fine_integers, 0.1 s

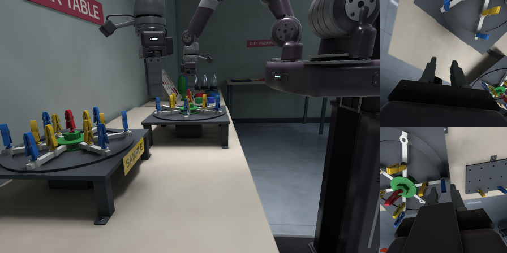R 432 -304 175, 1 0 -100, 0 -100 0, 34. L 474 233 234, -1 0 -100, 37 -93 0, 36. Base. Camera 347 750 291, 9 -96 -27, -100 -8 -3
43174,-30399,17517,-31404,-66,-119,3371,47376,23293,23378,-30843,-5968,118,3641,0,0,0

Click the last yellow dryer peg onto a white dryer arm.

42688,-30937,20133,-31403,-66,-105,3371,47346,23306,23373,-30844,-5968,128,3641,14,11,0
